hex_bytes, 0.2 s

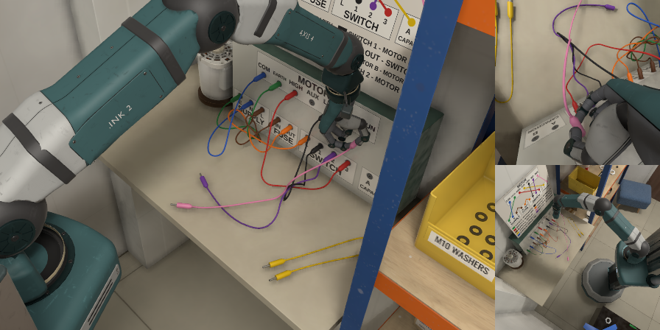R 238 742 826, 69 72 -12, -63 67 40, 0, tips 17 35 106, 20 56 108, 7 45 62. Base. Camera 1717, 1 70 72, 100 -1 0

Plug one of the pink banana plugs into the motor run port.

800800800800800800FFF800800800800800800800800800800800800
